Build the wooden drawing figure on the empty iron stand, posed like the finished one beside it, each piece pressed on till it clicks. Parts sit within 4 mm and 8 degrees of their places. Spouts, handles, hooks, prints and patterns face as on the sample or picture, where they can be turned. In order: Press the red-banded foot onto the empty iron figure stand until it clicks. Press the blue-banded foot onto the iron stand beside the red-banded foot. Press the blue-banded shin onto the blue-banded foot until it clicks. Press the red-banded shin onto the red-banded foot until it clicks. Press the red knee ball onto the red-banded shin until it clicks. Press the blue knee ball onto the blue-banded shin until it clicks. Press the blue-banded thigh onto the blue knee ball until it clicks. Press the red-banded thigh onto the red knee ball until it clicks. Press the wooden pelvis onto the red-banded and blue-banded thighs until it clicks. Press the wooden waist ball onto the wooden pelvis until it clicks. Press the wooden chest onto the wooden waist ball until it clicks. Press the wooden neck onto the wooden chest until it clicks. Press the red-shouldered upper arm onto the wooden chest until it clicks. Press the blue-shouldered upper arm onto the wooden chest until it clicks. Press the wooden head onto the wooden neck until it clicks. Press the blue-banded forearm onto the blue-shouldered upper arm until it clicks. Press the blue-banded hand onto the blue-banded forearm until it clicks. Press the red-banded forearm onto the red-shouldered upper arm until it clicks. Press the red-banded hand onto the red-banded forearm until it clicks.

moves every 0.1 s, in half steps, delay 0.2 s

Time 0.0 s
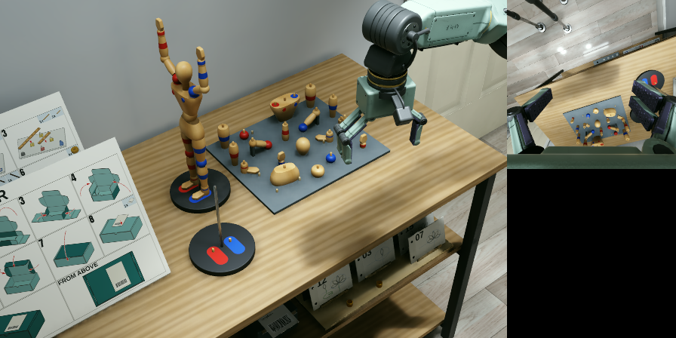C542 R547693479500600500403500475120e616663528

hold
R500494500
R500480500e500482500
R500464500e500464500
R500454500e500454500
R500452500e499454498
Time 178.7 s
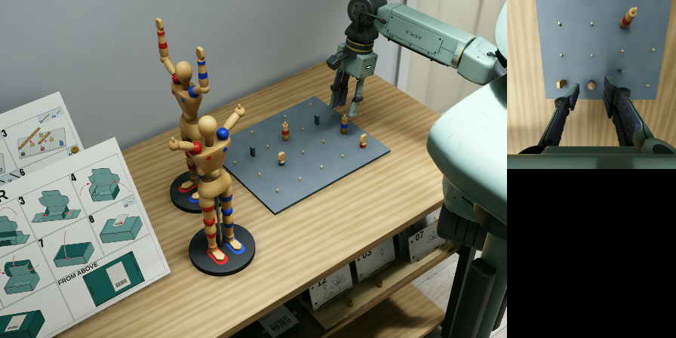C542 R544741578483598488442500581042e618693522

R500556500
R500548500
R500534500
R500518500
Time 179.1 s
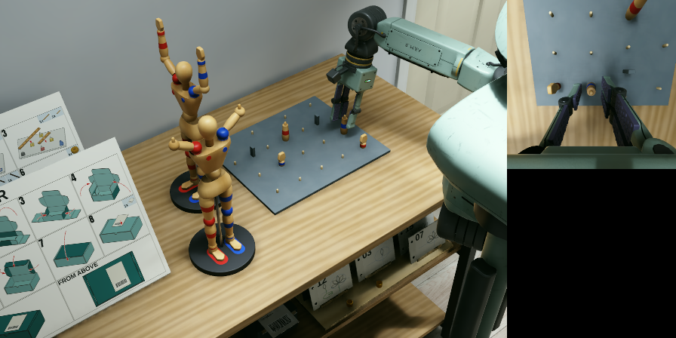C542 R544753578483598488442500582034e619699522

hold
hold
hold
R500500500500500500467
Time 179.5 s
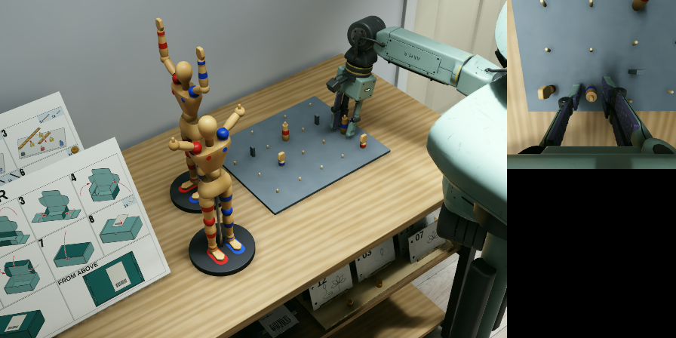C542 R544756578483598488442500582034e619700522

hold
hold
hold
hold
hold
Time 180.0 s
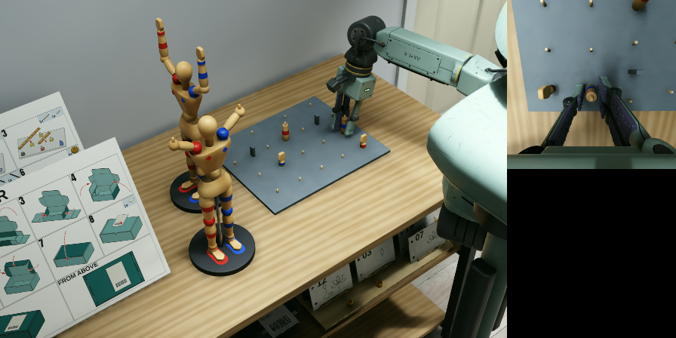C542 R544756578483598488442500582018e619700522

hold
hold
R500490500
R500472500
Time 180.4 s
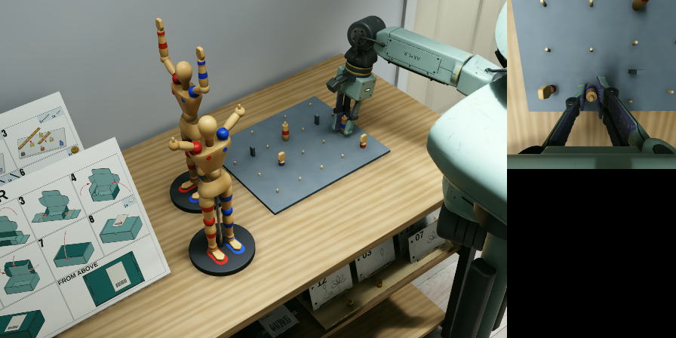C542 R544756578483598488442500582017e619700522

R494452492502502502500
R481438481504502504500
R466428468504500504500
R455428455504500504500
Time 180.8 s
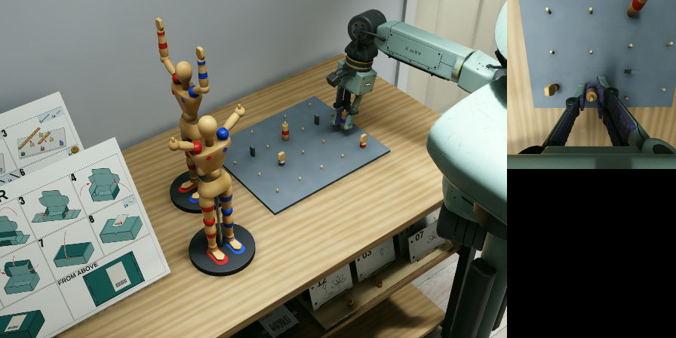C542 R543749577481598490443498582017e620695521

R447426447
R447428447
R445430445500500500500
R445430445
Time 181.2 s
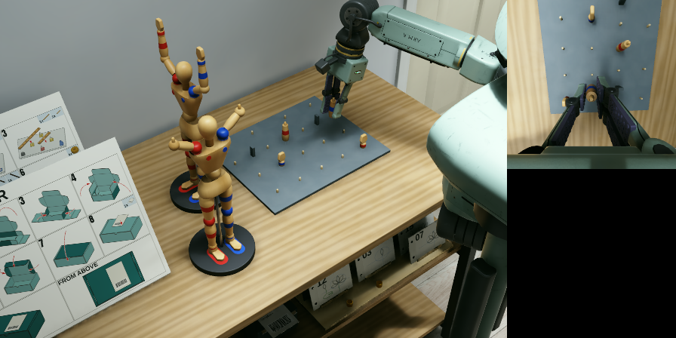C542 R533733567480598493444494582017e618687522

R446428445
R447428445500500500500
R447424445
R449426447
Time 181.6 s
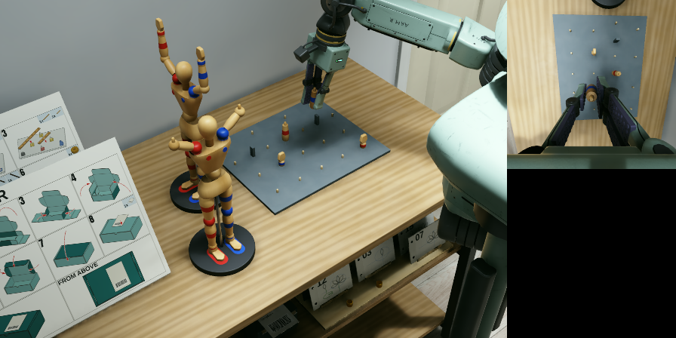C542 R521717555480598493444494582017e612678523

R449424447
R451424447
R453422447498502502500
R453422447498502504500
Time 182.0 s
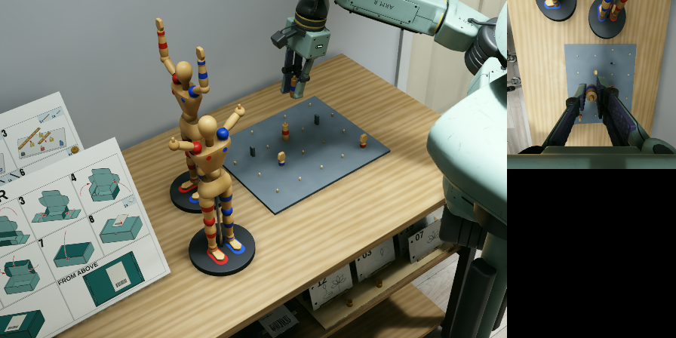C542 R510700543480598494444494582017e603668523

R454422445
R458426442498498502500
R458426434
R462434430498498502500
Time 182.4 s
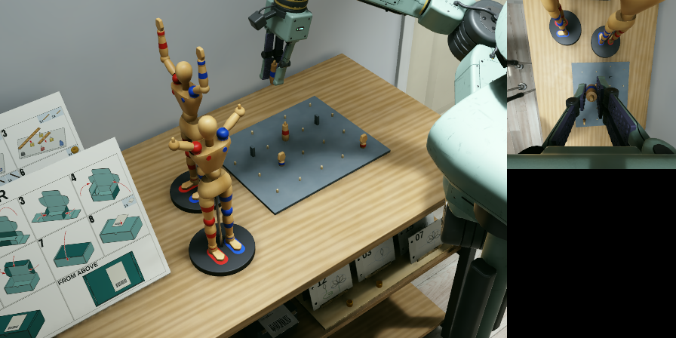C542 R499683531478597493444493583017e593658521

R465442422498496500500
R471456416496494498500e453478491
R475468413496494496500e450496499
R479484421496494494500
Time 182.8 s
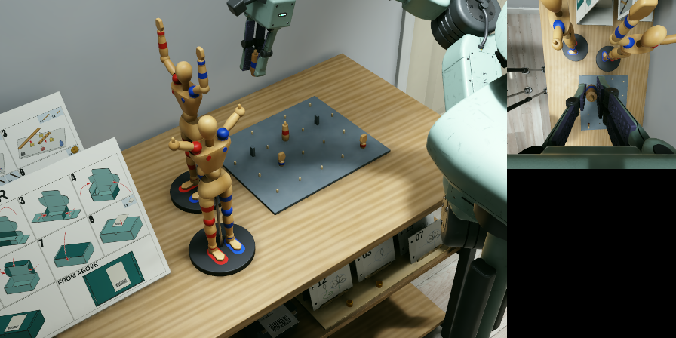C542 R491669515478597491442494581017e584650517

R486500439496494494500
R491510458498496496500
R495512478498498498500
R498508492
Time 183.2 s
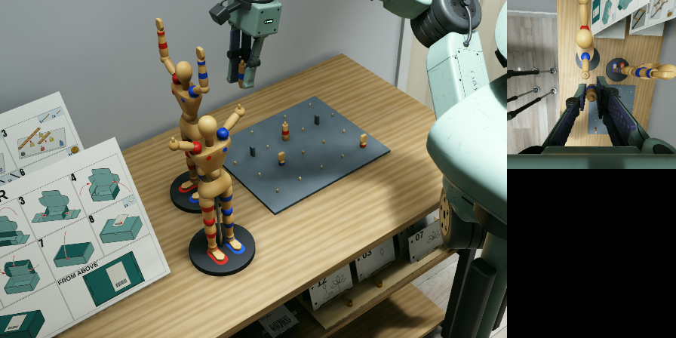C542 R487667499482598488439499579017e577649517

hold
hold
hold
R496506496
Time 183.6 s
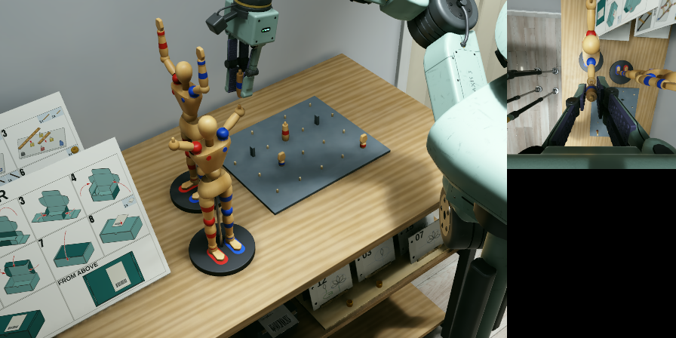C542 R487668497483598487438500579017e577650517

R492514493
R492516495
R496514498
R500512498
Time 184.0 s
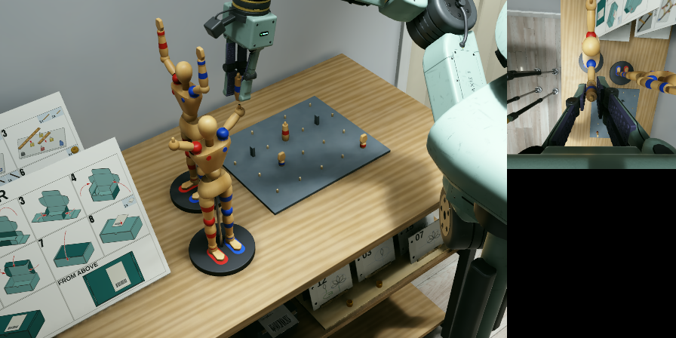C542 R485670496483598487438499579017e576650517

R502510500
R500508500
R500508500
R500506500
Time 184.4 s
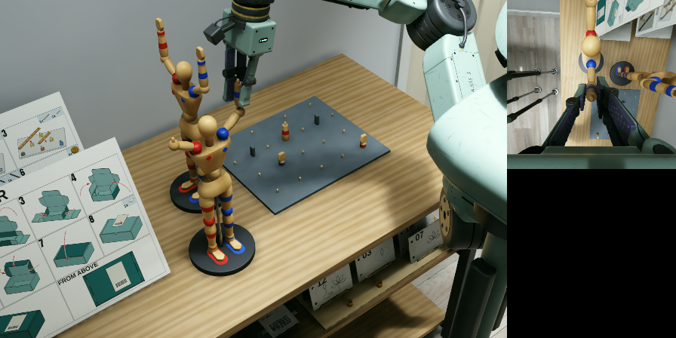C542 R486673496483598487438499579017e576651518

hold
hold
R500508500
R500516500
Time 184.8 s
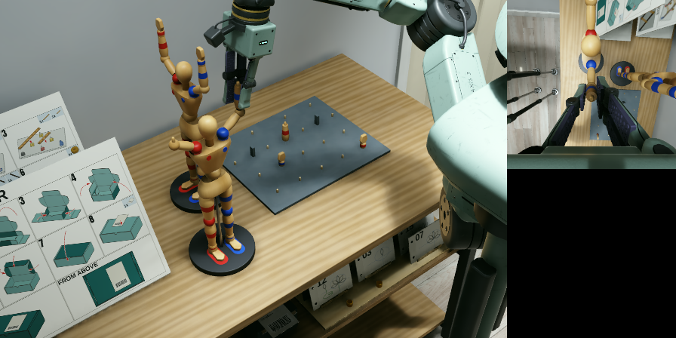C542 R485673496483598487438500579017e577652518

R500514500
R498512500
hold
hold
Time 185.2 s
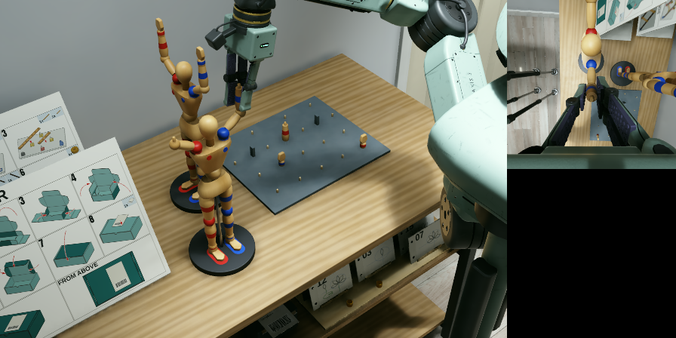C542 R486675496483598487438499579017e577653519

R498504498
R498498500
R498498500
hold
hold
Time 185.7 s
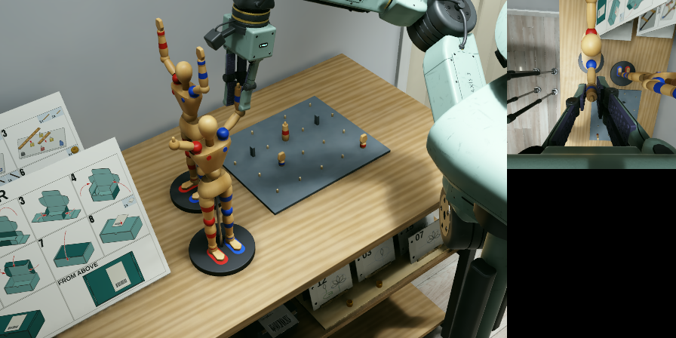C542 R485674496483598487438500579017e577652518

R500498500500500502510
hold
hold
hold
hold
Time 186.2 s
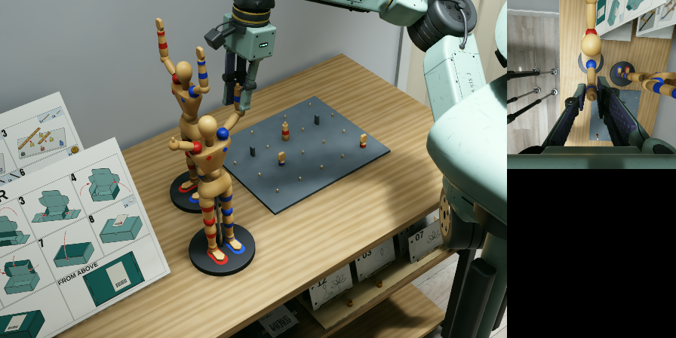C542 R486674496482598487438499579025e577652518

hold
R500490500
R500470500498500500500
R502446502496500502500
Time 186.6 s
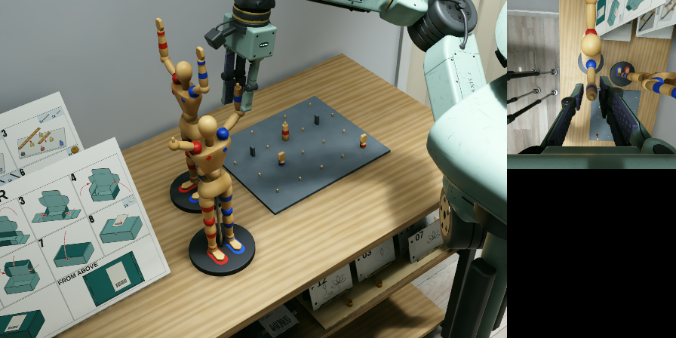C542 R485673496482598487438499579027e577652518

R502426504493502508500
R515436521491502513500
R535470552489502517500
R549514575491502513500
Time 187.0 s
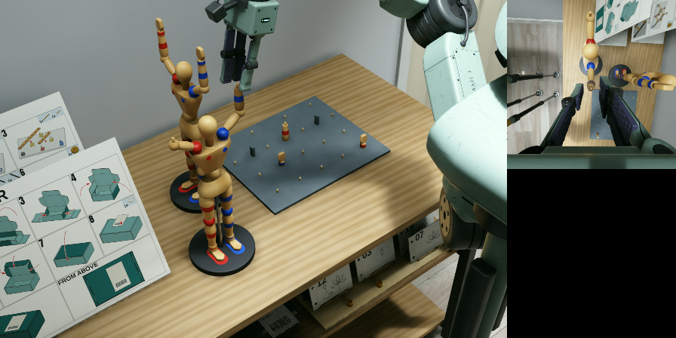C542 R487660498477596483439499579027e577649517

R549546581494502506500
R541566574498502502500
R532578570500502500500
R528584566498502500500
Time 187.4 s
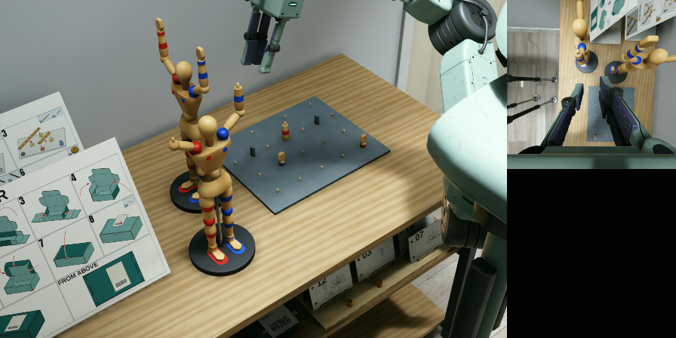C542 R497668515470593479440499580027e590661522

R522588563498502502500
R516590559498502502500
R511594555498502502500
R507596552498502502500
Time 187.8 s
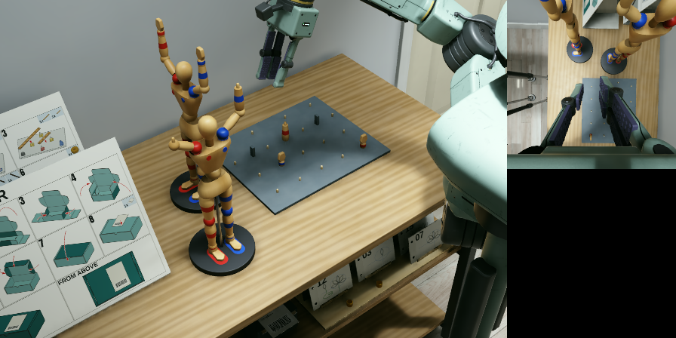C542 R502687529469592478441500581027e598674526

R507600550496502502500
R505602546496502502500
R503600542498502502500
R504600540500500504500
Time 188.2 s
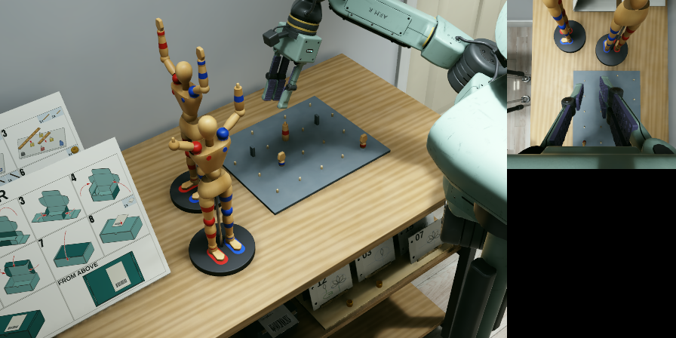C542 R503712541466591475442501582027e602688527

R504600538500500504500
R504594532
R504586526
R503568518
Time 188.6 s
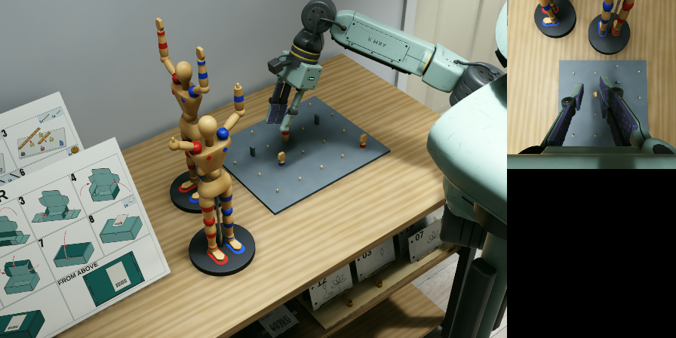C542 R504731548465590474442501582027e604701527

R503552510502500502500
R502530504
R500512502
hold
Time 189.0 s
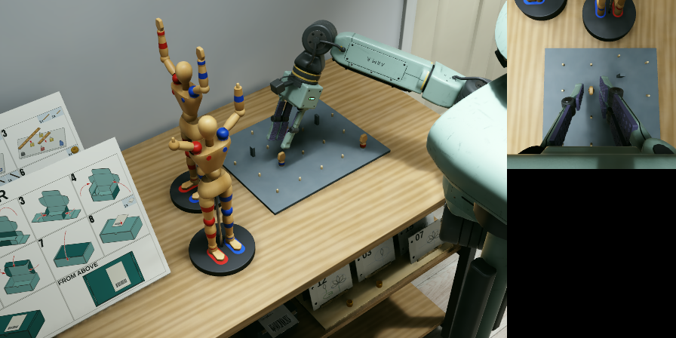C542 R505743550464590475442499582027e606708526

hold
hold
R500516498498496500496
R500532498498494498500
R500540498
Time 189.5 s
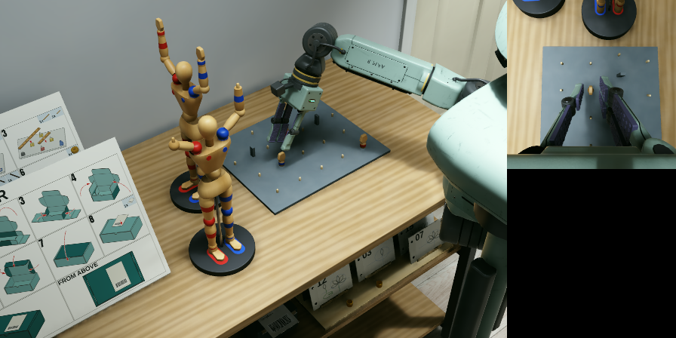C542 R505743550464590475442499582027e605708526

R500540500500498500500
R502534500
R500524500
R500512500
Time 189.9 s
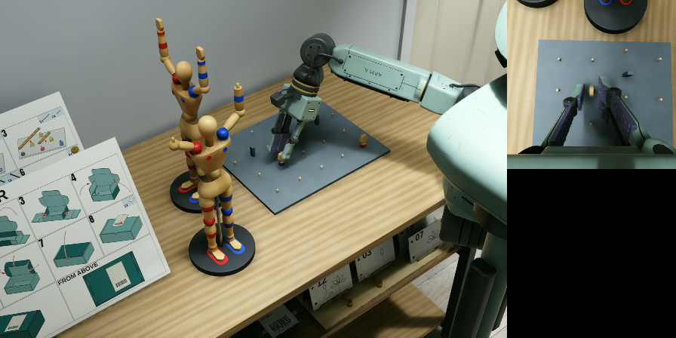C542 R505752550465590473440501580023e605712525

hold
R500500500
hold
R500500500500500500477
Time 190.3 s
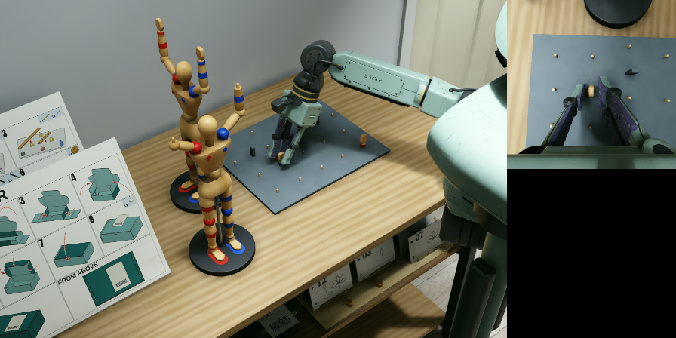C542 R505754550465590473440500580023e605713525

hold
hold
hold
hold
hold
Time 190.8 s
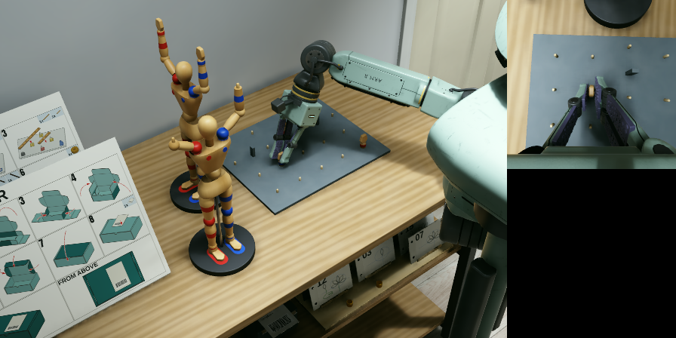C542 R505754550465590473440500580008e605713525

hold
hold
R500496500
R500480500
